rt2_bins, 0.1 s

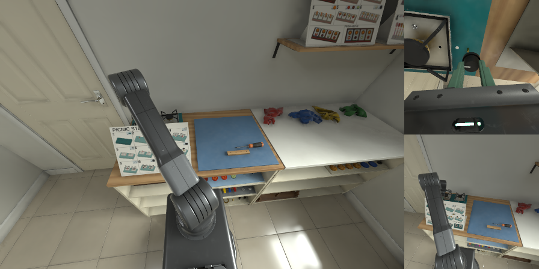R 643 345 125, -7 22 -97, -96 -29 0, 27. Base. Head -6 46. Camera -87 -7 759, 69 -8 -72, -11 -99 0

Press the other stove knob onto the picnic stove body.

0 128 132 122 128 128 128 255 128 128 128 128 128
